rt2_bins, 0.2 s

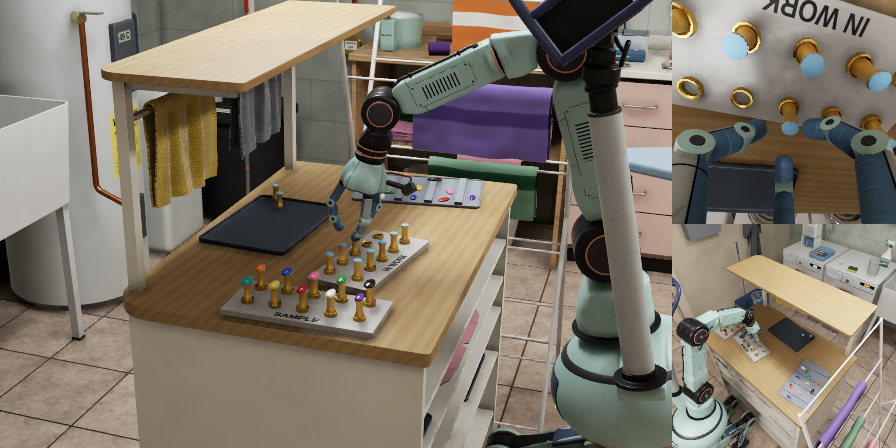R 453 57 917, 22 2 -98, 45 89 11, 36, tips 0 -26 146, 24 14 146, -21 12 146. Base. Camera -60 1735 1600, 29 -89 -36, -95 -31 0

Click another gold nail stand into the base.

0 146 111 140 123 117 127 187 128 128 128 128 128 128 128 128 128 128 128 128
